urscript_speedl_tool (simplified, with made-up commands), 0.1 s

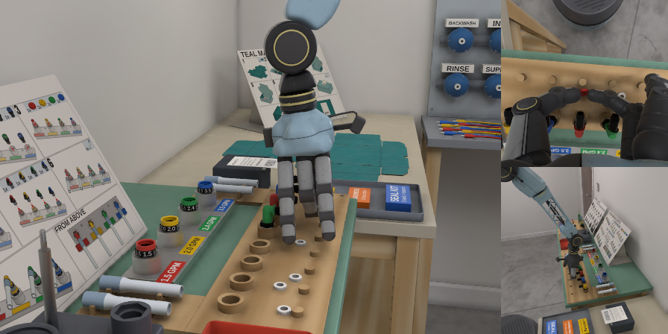R 110 345 936, 17 98 -3, -20 0 -98, 10, tips 0 -19 158, 30 109 169, 0 15 160, -30 110 168. Camera 375, 0 28 96, 100 0 0

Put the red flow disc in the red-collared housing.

speedl(in_tool([0.000, 0.000, 0.000, 0.00, 0.00, 0.00]), a=5)
rq_move(255)
set_thumb([0.000, 0.000, 0.000])
set_index([0.000, 0.013, -0.002])
set_middle([0.000, 0.000, 0.000])
set_ring([0.000, 0.000, 0.000])
